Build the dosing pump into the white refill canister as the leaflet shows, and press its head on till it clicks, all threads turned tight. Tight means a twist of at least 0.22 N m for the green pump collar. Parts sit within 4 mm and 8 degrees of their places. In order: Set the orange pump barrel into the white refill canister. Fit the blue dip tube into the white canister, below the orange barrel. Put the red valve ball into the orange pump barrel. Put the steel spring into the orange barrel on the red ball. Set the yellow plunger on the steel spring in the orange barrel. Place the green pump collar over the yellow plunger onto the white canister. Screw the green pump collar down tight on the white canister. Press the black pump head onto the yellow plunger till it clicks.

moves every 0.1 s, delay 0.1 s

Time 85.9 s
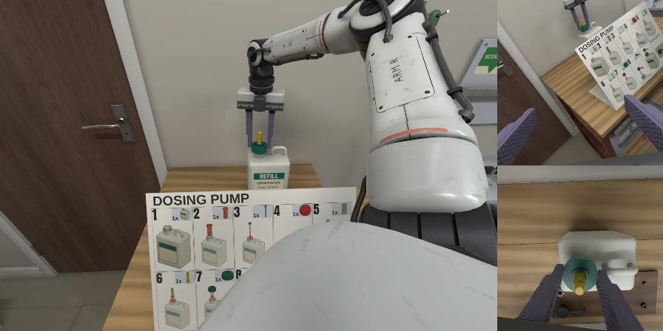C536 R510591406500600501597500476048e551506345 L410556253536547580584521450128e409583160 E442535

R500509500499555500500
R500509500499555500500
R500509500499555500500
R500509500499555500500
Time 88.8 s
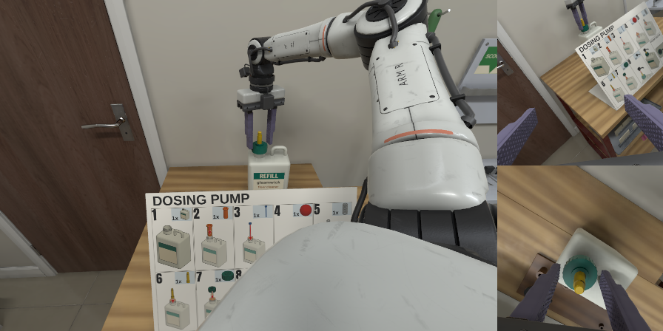C536 R510590405500600500580500560058e554510346 L410555253536548580584521450128e409583160 E442535

R500500500500445501500
R500501500500446501500
R500500500500446500500
R500500500500446500500
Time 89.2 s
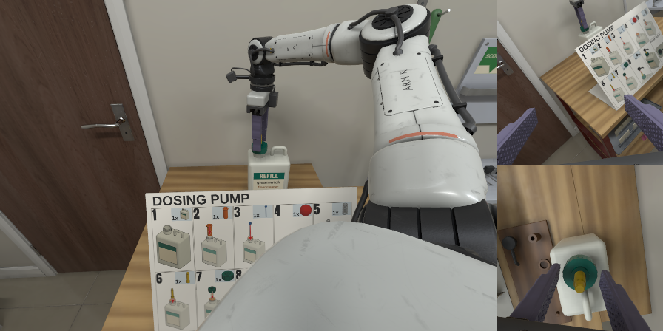C536 R510590405500600500510500599058e556514347 L410555253536548580584521450128e409583160 E442535

R500500500500446500500
R500501500500445500500
R500501500500445500500
R500500500500446500500
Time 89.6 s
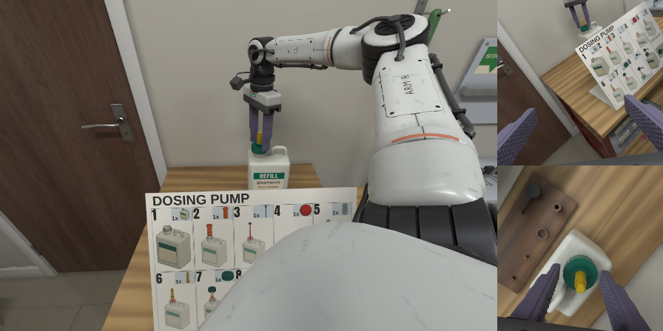C536 R510590405500600500442500581058e557515347 L410555253536548580584521450128e409583160 E442535

R500500500500447500500
R500501500500454500500
R500502500500463500500
R500501500500474500500
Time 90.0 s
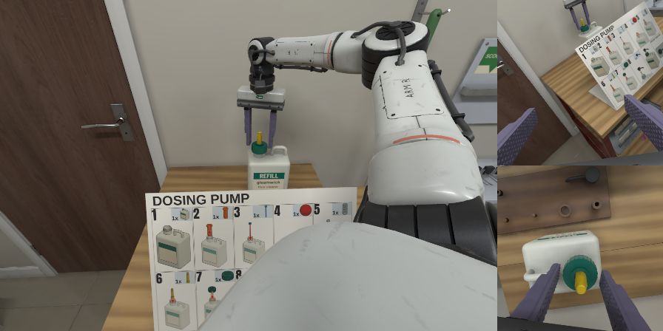C536 R510590405500600500402500518058e558517348 L410555253536548580584521450128e409583160 E442535

R500501500500483500500
R500500500500492500500
R500500500
R500500500500500500500
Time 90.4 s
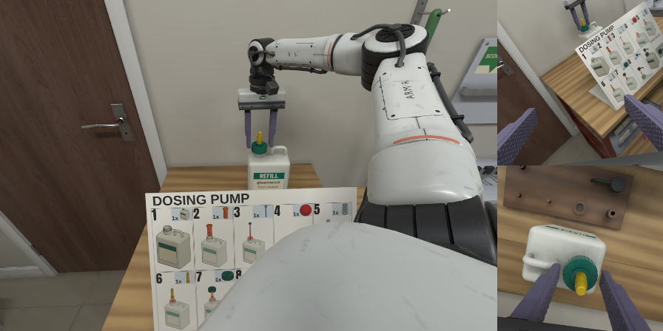C536 R510591405500600500401500489058e558518348 L410555253536548580584521450128e409583160 E442535

R500500500500500500480
hold
hold
hold
hold
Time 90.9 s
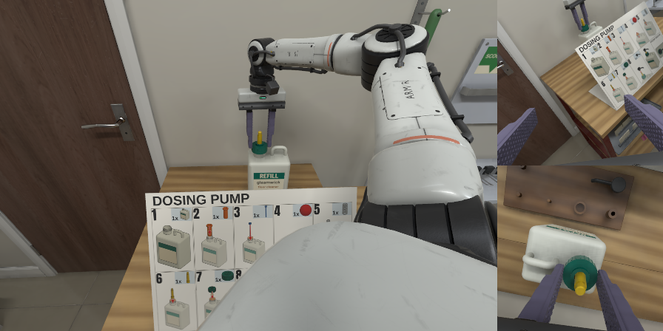C536 R510591405500600500401500489048e558518348 L410555253536548580584521450128e409583160 E442535

hold
R500504500
R500507500500504500500
R500508500500522500500e501504501
R500509500500542500500e501503501
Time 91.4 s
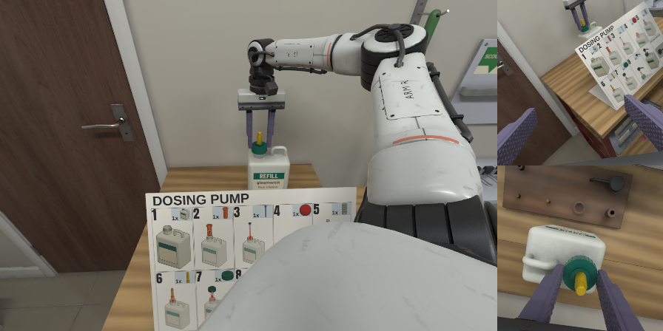C536 R509591406500600501400500503048e558518348 L410555253536547580584521450128e409583160 E442535

R500509500499551500500
R500509500499553500500
R500510500499554500500
R500510500499554500500
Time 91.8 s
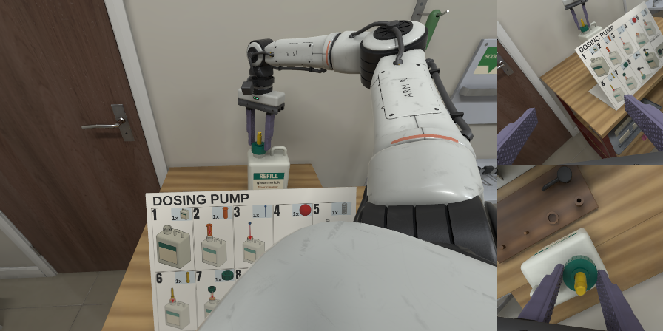C536 R509591406500600501424500565048e557517348 L410555253536547580584521450128e409583160 E442535

R501510500499554500500
R500510500499553500500
R500510500500553500500
R500510500500554500500e500499500
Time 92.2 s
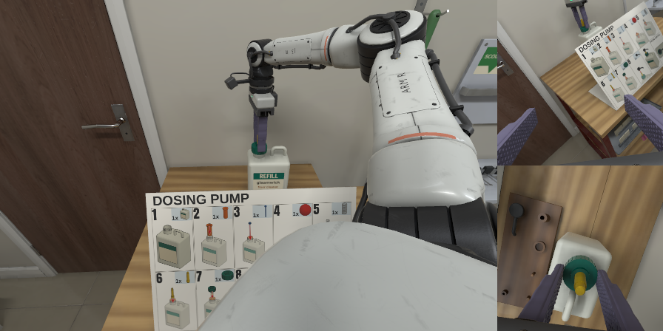C536 R509591406500600501503499600048e555513347 L410555253536547580584521450128e409583160 E442535

R500510500499554501500
R500510500500553501500
R500510500499553500500
R500510500499554500500
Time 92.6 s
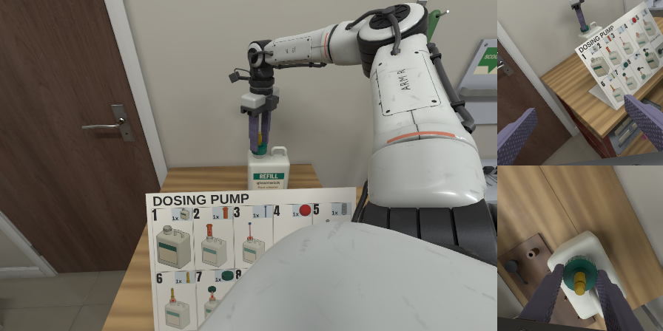C536 R509592406500600501567499574048e555512347 L410556253536547580584521450128e409583160 E442535

R500510500499554500500
R500509500499554500500
R500509500499554500500
R500509500499553500500
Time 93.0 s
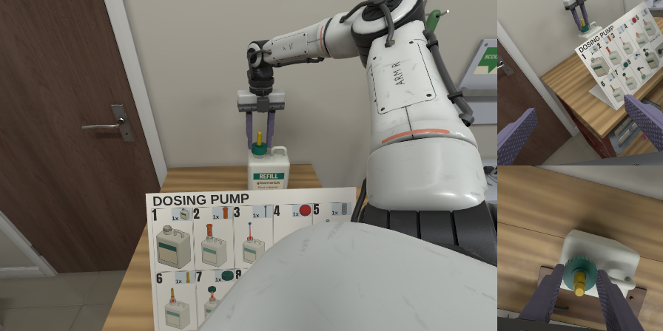C536 R509592406500600501600500503048e552508346 L410556253536547580584521450128e409583160 E442535

R500509500499553500500
R500508500500550500500
R500504500500532500500
R500501500499512501510
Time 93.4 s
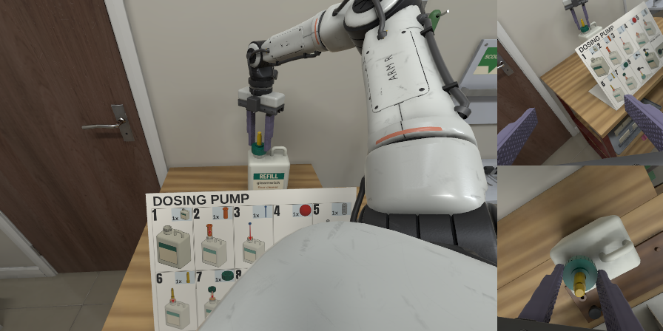C536 R510592405501600500575500434048e548504344 L410556253536548580584521450128e409583160 E442535

R500500500
R500500500500500500500
hold
hold
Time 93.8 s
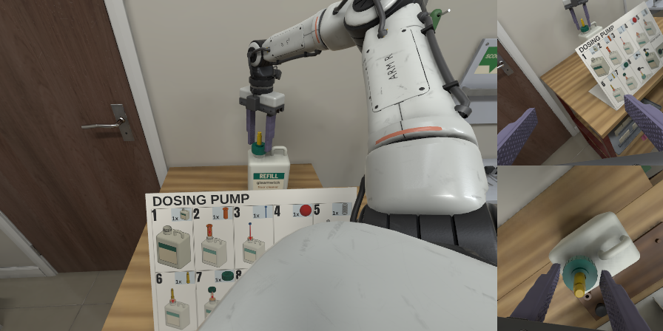C536 R510592405500600500574500432058e548504344 L410556253536548580584521450128e409583160 E442535

hold
R500500500500496500500
R500500500500492500500
R500500500500490500500
R500500500500490500500
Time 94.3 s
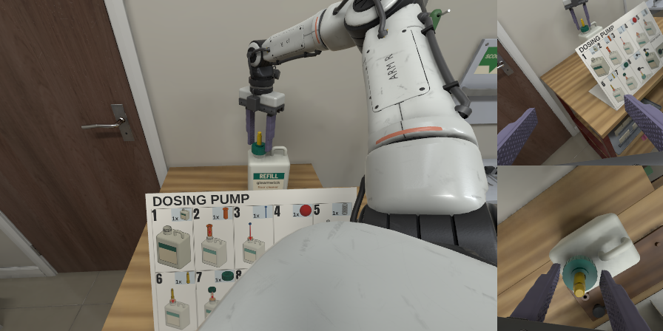C536 R510592405500600500579500438058e549504344 L410556253536548580584521450128e409583159 E442535

R500501500500494500500
hold
hold
R500500500500500500481
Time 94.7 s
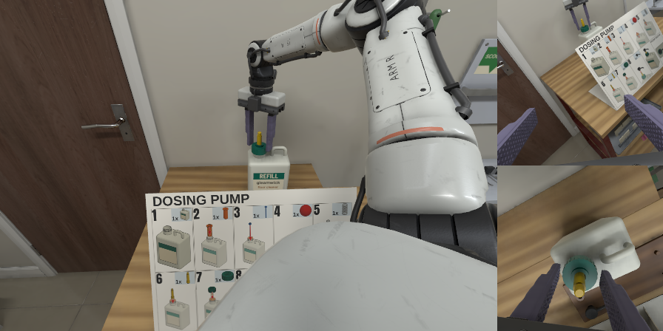C536 R510592405500600500583500445058e549505344 L410556253536548580584521450128e409583159 E442535

hold
hold
hold
hold
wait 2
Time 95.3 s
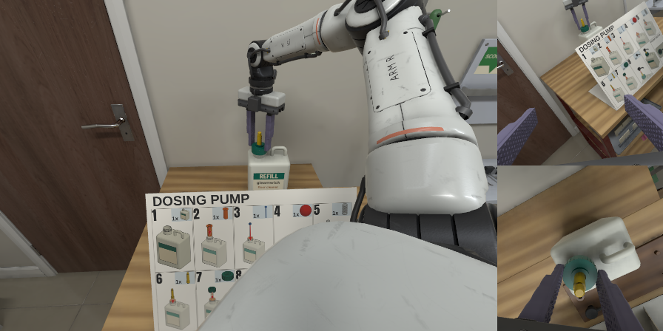C536 R510592405500600500583500445048e549505344 L410556253536548580584521450128e409583159 E442535

hold
R500504500
R500508500
R500511500
R500514500500503500500
R500515500499519500500
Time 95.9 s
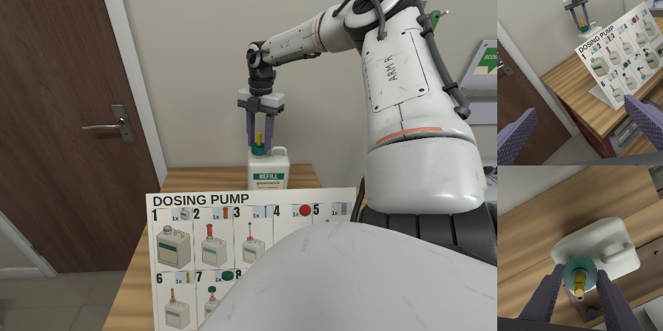C535 R509592406500600501583500444048e548505345 L410556253536547580584521450128e409583160 E442535

R500515500499537501500
R500516500499545501500
R500516500499546501500
R500516500499547500500
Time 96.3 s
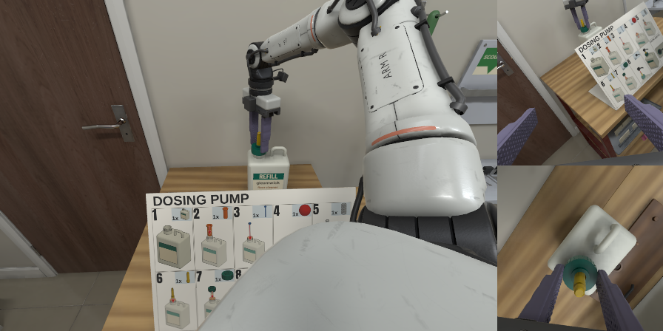C535 R509592406500600501543501410048e545503345 L410556253536547580584521450128e409584160 E442535

R500516500499544500500
R500516500499527500500
R501516500498510501500
hold
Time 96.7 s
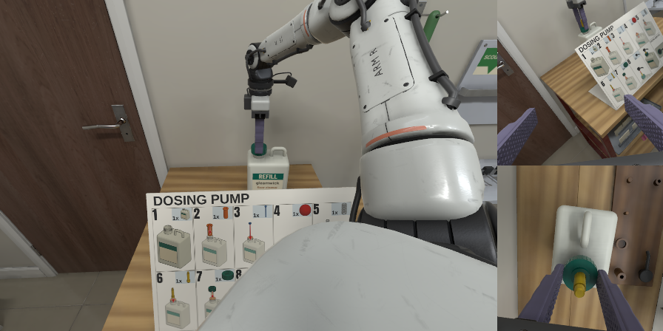C535 R509592406500600501496501400048e541500343 L410556253536547580584521450128e409583160 E442535

R502515500499502500500
hold
hold
R502515500498504500500
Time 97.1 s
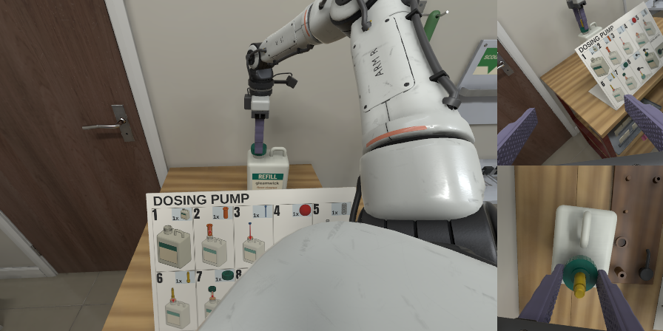C535 R509593406500600501495501400048e542500343 L410556253536547580584521450128e409583160 E442535

R502515500498507500500
R502515500499506499500
hold
hold
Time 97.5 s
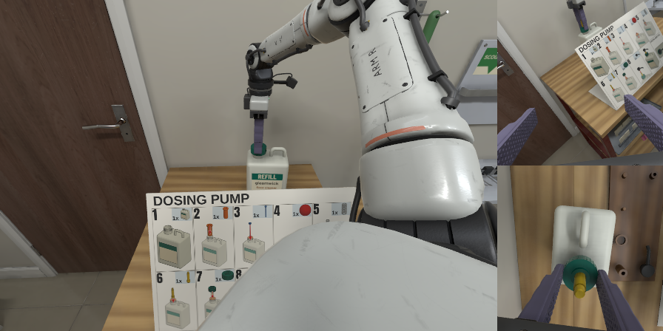C535 R509593406500600501490501401048e541500343 L410556253536547580584521450128e409583160 E442535

R503512500
R503510500499501500500
R503507500
R503505500
